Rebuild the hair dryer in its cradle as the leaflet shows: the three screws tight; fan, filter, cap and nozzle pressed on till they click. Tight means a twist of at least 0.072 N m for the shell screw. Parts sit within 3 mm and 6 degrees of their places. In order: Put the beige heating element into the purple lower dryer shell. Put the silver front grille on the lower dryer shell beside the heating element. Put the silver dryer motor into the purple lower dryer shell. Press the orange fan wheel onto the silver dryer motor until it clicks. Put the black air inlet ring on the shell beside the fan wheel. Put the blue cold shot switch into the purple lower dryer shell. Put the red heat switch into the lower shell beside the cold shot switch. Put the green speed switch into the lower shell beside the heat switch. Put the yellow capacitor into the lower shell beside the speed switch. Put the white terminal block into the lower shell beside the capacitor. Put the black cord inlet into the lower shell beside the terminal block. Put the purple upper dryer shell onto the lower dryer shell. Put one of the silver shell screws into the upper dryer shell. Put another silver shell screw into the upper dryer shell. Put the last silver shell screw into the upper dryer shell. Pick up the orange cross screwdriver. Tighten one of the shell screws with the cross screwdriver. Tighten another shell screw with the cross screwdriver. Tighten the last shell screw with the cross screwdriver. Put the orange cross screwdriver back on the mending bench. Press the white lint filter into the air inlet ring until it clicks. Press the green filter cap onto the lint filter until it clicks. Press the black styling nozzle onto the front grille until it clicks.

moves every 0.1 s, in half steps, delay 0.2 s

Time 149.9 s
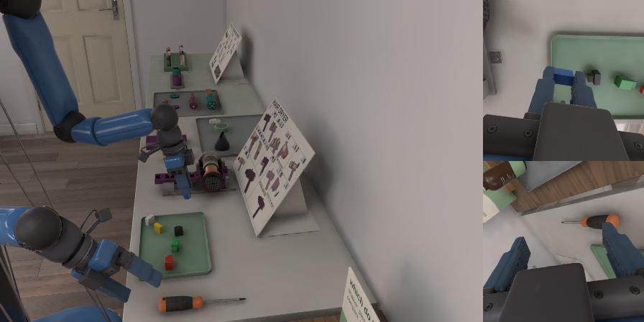C530 R453657406569572510428565524094e347633441 L463669520521598500502500400025e375631541

L497512610502490499500
L497520604502492499500
L500526594502492499500
L500524573502494499500
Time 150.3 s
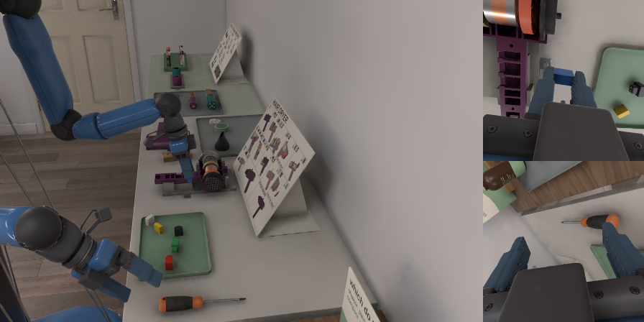C530 R453657406569572510428565524094e347633441 L462671544521598501509499400025e371632546

L499518548503496501500
L498510522
L500502506500498500500
hold
